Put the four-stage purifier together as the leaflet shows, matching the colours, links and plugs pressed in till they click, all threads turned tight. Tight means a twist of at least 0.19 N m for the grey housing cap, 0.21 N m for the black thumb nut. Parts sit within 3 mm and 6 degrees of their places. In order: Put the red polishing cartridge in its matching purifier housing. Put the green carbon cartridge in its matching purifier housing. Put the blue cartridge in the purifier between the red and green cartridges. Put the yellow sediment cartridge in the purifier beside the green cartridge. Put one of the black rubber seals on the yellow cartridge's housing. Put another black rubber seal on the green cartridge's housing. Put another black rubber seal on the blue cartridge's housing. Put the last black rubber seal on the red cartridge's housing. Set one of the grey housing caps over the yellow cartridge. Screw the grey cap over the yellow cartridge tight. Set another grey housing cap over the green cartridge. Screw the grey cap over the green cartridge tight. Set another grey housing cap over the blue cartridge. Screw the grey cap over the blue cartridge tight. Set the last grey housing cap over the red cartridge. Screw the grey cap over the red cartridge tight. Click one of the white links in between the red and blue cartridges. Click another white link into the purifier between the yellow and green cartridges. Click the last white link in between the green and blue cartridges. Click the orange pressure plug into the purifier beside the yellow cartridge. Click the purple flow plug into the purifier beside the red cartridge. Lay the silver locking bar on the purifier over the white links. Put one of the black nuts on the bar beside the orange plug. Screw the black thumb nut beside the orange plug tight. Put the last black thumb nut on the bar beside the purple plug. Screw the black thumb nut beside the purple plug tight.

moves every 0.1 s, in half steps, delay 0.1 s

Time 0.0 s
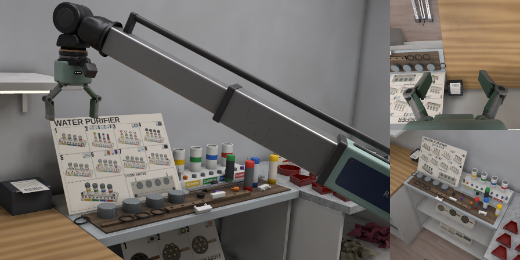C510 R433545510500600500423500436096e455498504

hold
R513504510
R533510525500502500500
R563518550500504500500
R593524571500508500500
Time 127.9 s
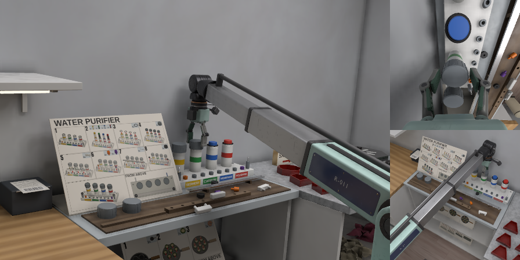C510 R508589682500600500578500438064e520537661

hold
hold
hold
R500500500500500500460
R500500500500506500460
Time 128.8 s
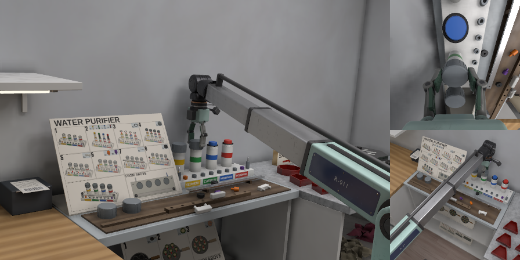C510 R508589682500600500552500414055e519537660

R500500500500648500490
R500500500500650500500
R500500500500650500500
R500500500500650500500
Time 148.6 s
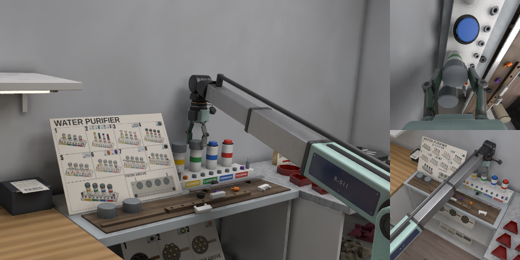C510 R508589682500600500582500442065e520537661

hold
hold
R500500500500542500500
R500500500500586500500
R500500500500618500500
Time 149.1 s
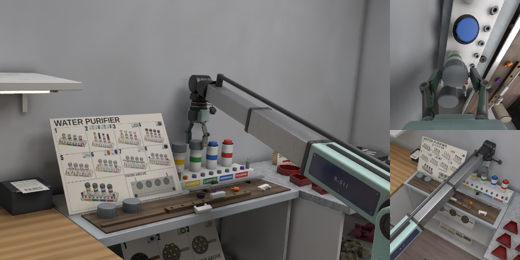C510 R508589682500600500575500434065e520537660

R500500500500630500500
R500500500500632500500
R500500500500632500500
R500500500500632500500
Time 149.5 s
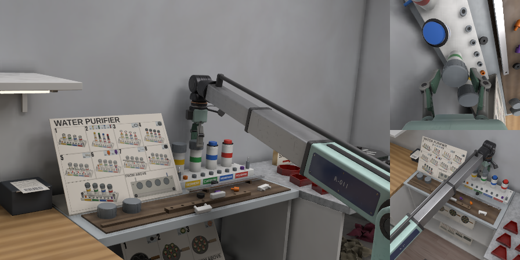C510 R508589682500600500512500401065e520537660

R498500499500634500500
R498500499500634500500
R500500500500634500500
R500500500500632500500
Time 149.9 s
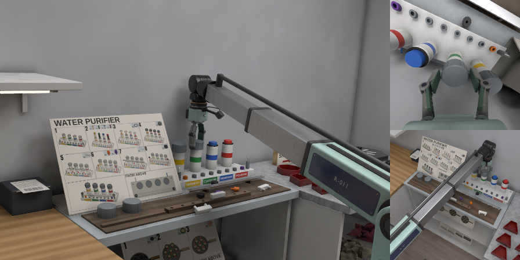C510 R507589682500600500440500420065e519537660

R500500500500632500500
R500500500500634500500
R500500500500634500500
R500500500500634500500
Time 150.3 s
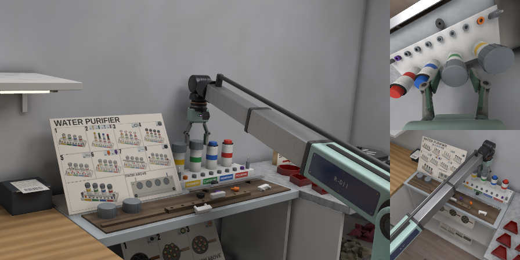C510 R507589682500600500401500484065e519537660

R500500500500632500500
R500500500500632500500
R500500500500626500500
R500500500500592500500
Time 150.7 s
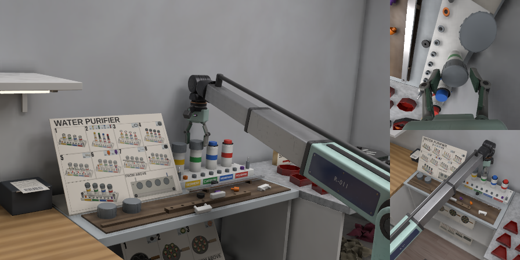C510 R507589682501600500417500557065e519537660

hold
hold
hold
hold
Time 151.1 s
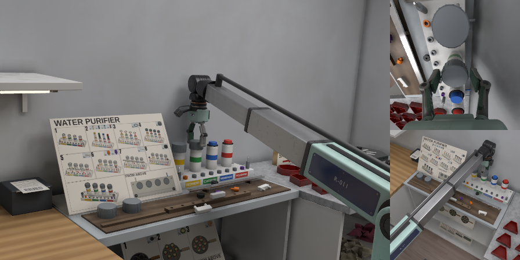C510 R507589682501600500439501579065e519537661

hold
R500500500500500500460
R500500500500500500460
R500500500500500500460
R500500500500500500460
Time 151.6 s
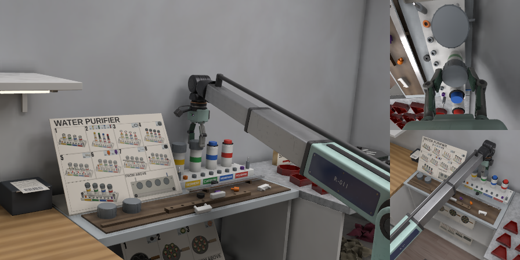C510 R507589682501600500439501579055e519537661

R500500500500500500490
R500500500500500500490
R500500500500500500490
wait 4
R500500500500458500500
R500500500500416500500
R500500500500382500500
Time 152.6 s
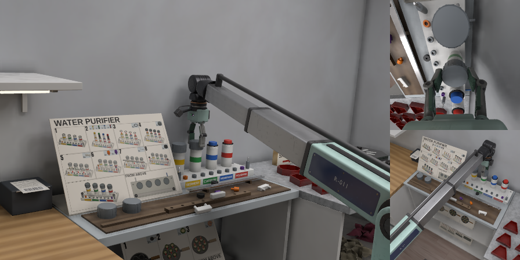C510 R507589682501600500431500572055e519537660

R500500500500370500500
R500500500499368502500
R499500502500366500500
R499500502500366500500
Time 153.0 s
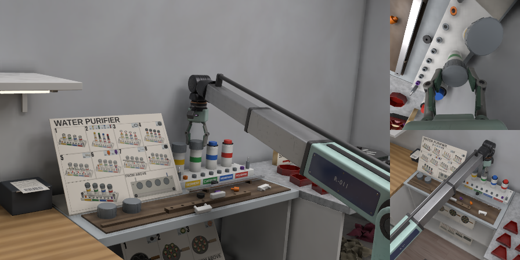C510 R507589682500600500400500507055e519537660

R499500502500366500500
R499500502500368500500
R499500502500368500500
R499500502498366499500
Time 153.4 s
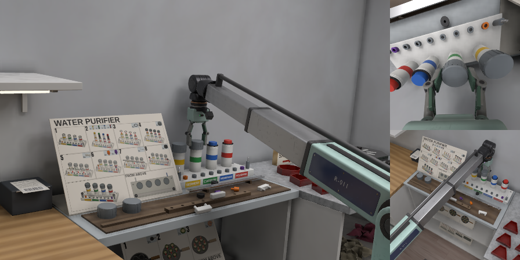C510 R508589682500600500423500436055e519537660

R499500502498366499500
R499500502498366499500
R499500502500366500500
R498500499500366500500
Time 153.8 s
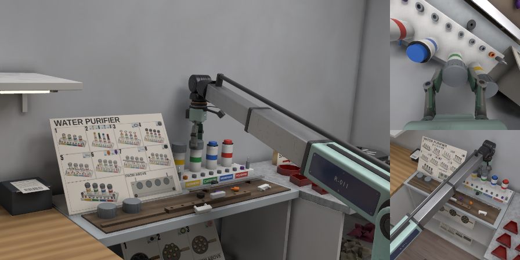C510 R508589682500600500488500401055e519537660

R498500499498366499500
R498500499498368499500
R500500500498374499500
R500500500498410499500
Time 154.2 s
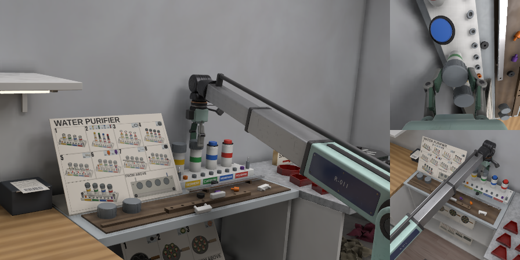C510 R508589682500600500552500415055e519537660

R500500500500450500500
hold
hold
hold
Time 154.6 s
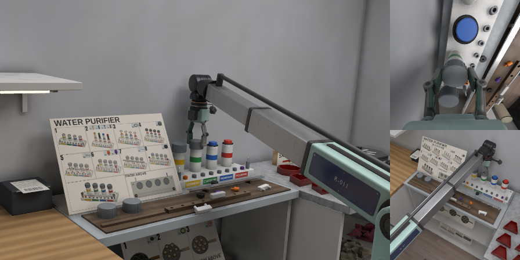C510 R508589682500600500581500442055e520537660

hold
R498502499498500499510
hold
hold
R500500500
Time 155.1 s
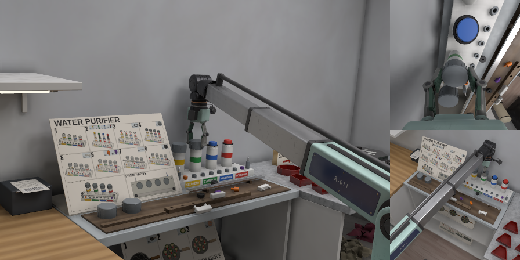C510 R507589682500600500581500442065e519537661

hold
hold
hold
R500500500500542500500
R500500500500584500500
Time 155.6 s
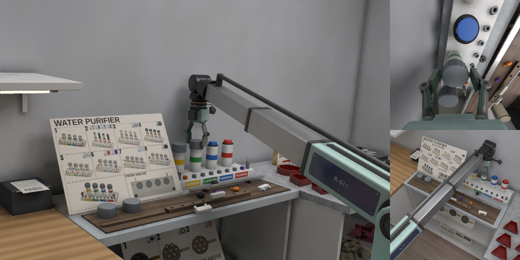C510 R507589682500600499581500441065e519537661

R500500500500618500500
R500500500501628498500
R500500500501632498500
R500500500500632500500
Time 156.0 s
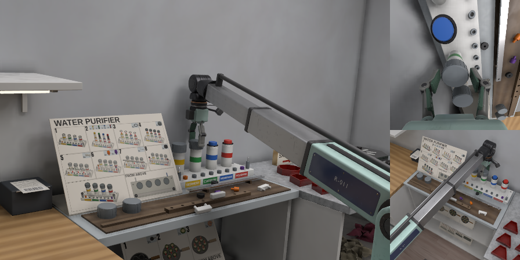C510 R507589682500600500530500405065e519537661

R500500500500634500500
R500500500500634500500
R500500500500634500500
R500500500500632500500
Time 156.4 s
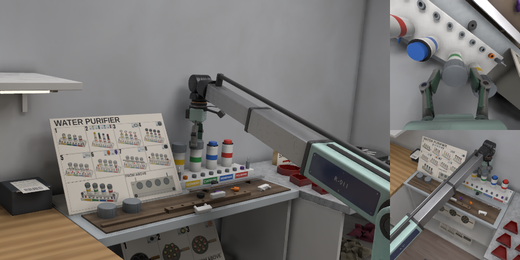C510 R507589682500600500456500410065e519537661

R500500500500632500500
R500500500500634500500
R500500500500634500500
R500500500500634500500
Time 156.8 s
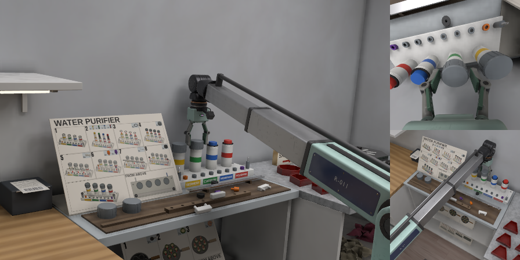C510 R507589682500600500406500466065e519537661

R500500500500632500500
R500500500500632500500
R500500500500634500500
R500500500500626500500
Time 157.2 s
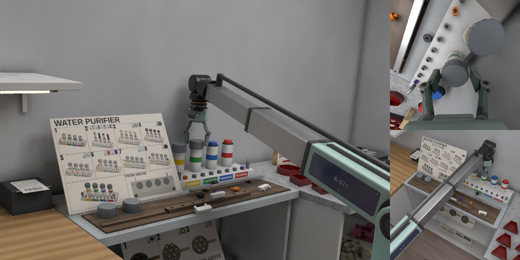C510 R507589682500600500408500540065e519537661

R500500500500592500500
hold
hold
hold
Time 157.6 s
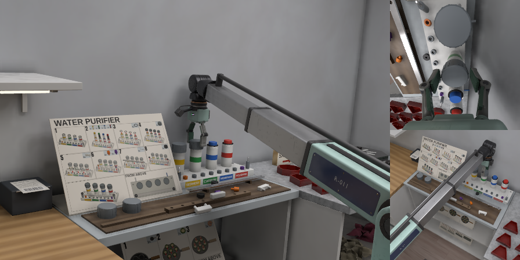C510 R507589682500600500438500579065e519537661

hold
hold
R500500500500500500460
R500500500500500500460
R500500500500500500460
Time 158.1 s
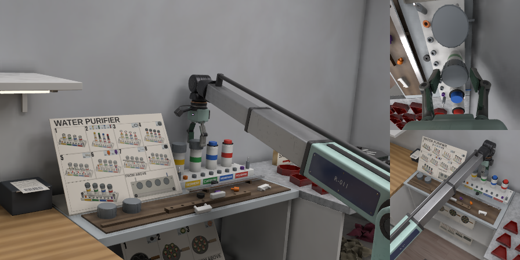C510 R507589682500600500439500579059e519537661

R500500500500500500490
R500500500500500500490
R500500500500500500490
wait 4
R500500500500458500500
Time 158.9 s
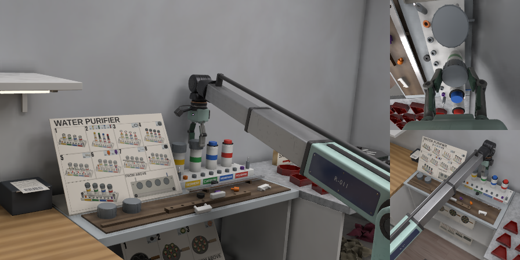C510 R507589682500600500439500579055e519537661

R500500500500416500500
R500500500500382500500
R500500500500370500500
R500500500500368500500
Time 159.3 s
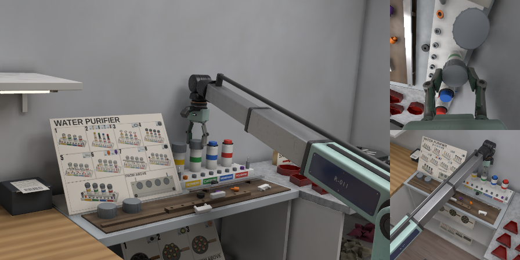C510 R507589682500600500410500544055e519537661

R500500500500366500500
R500500500500366500500
R500500500500366500500
R500500500500368500500
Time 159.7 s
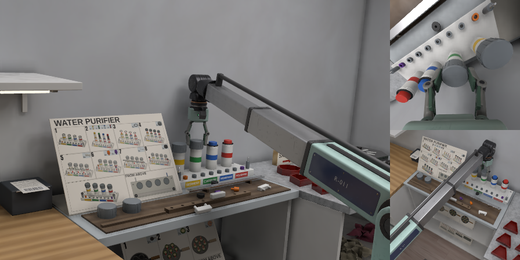C510 R507589682500600500408500461055e519537660

R500500500500368500500
R500500500500366500500
R500500500500366500500
R500500500500366500500
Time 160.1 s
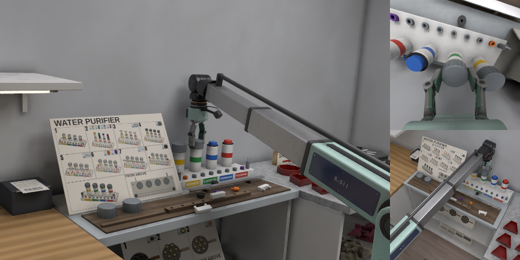C510 R508589682500600500461500408055e519537660

R500500500500366500500
R500500500500366500500
R500500500500366500500
R500500500500366500500
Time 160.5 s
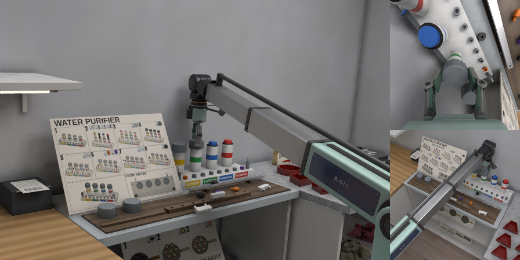C510 R508588682500600500535500406055e519537660

R500500500500374500500
R500500500500410500500
R500500500500450500500
hold
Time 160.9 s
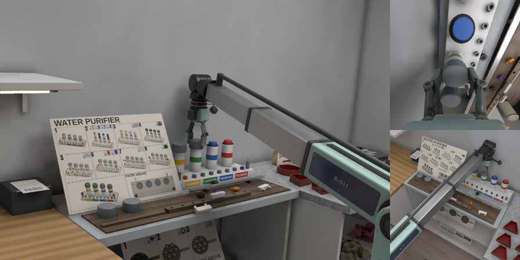C510 R508588682500600500580500440055e519537660

hold
hold
hold
R500500500500500500510
R500500500500500500509
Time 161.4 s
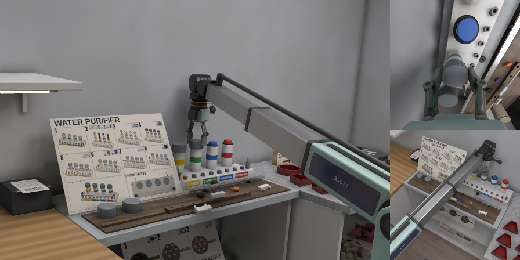C510 R508588682500600500582500442055e519537660

hold
hold
hold
hold
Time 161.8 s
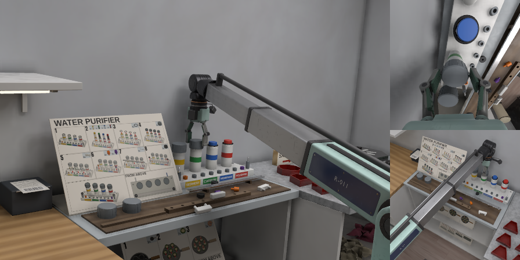C510 R508588682500600500582500442064e519537660

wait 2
R500500500500534500500
R500500500500570500500
R500500500500596500500
R500500500500604500500
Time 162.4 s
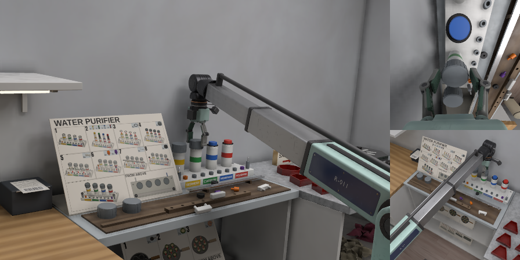C510 R508588682500600500561500421064e519537660

R500500500500606500500
R500500500500602500500
R500500500500574500500
hold
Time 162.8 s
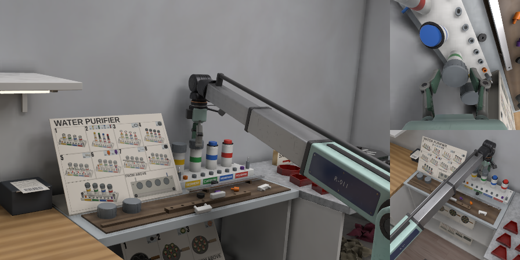C510 R508588682500600500509500400064e519537660

hold
hold
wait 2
R500500500500500500460
R500500500500500500460
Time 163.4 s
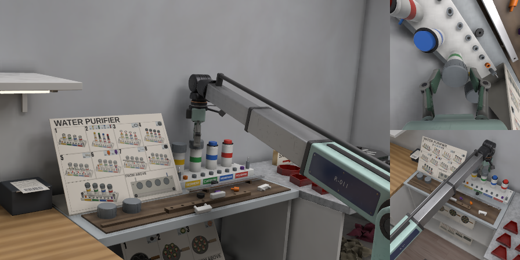C510 R508588682500600500503500400064e519537660

R500500500500500500460
R500500500500500500460
R500500500500500500490
R500500500500500500490
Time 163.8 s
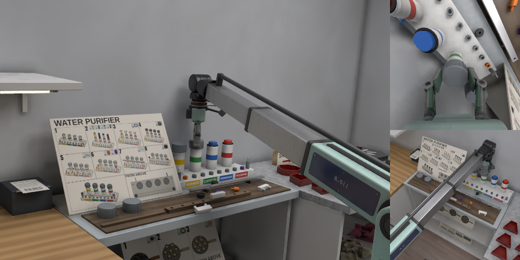C510 R508588682500600500503500400054e519537660

R500500500500500500490
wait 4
R500500500500458500500
R500500500500416500500
R500500500500384500500
R500500500500380500500
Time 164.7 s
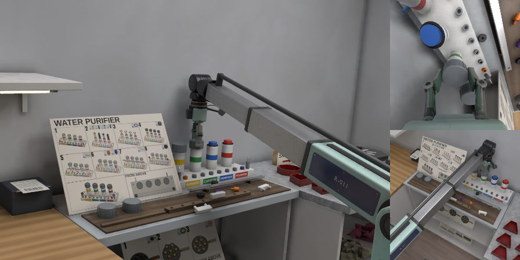C510 R508588682500600500538500408054e519537660

R500500500500412500500
hold
hold
hold
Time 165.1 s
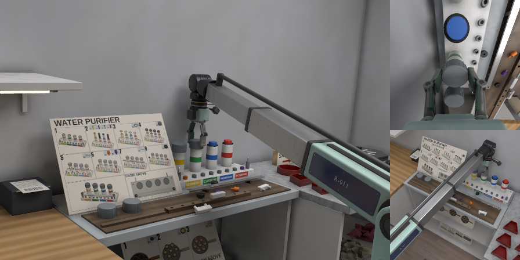C510 R508588682500600500570500429054e520536660

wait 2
R498492499
R498484499
R500476500
R500474500
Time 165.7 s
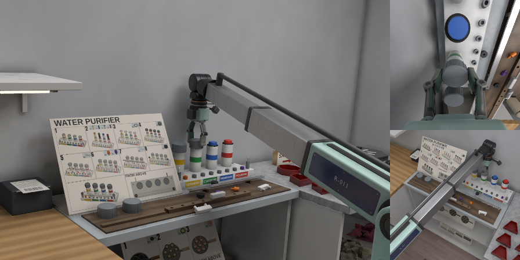C510 R507587682500600500570500429054e519535660

R500472500
R500472500
R500474500
R500476500
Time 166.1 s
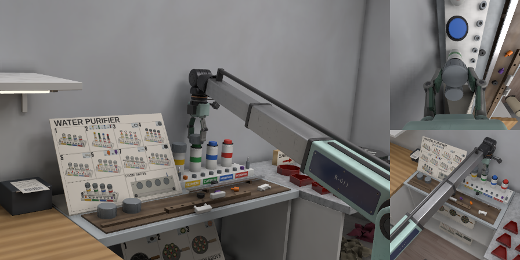C510 R507582682500600500570500429054e519531660

hold
hold
hold
hold
